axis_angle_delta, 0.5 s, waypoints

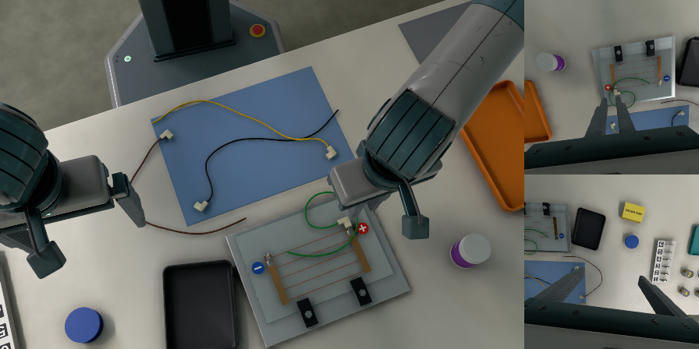R 649 -218 193, 0 0 -100, 0 -100 0, 128. L 686 162 101, -1 0 -100, 10 -100 0, 19. Camera 870 -48 866, -33 10 -94, 26 97 1

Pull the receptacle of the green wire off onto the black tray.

right position: 0.0 0.0 0.0
left position: 1.5 -1.0 -6.8; rotation: -0.18 -0.98 0.03 1.2
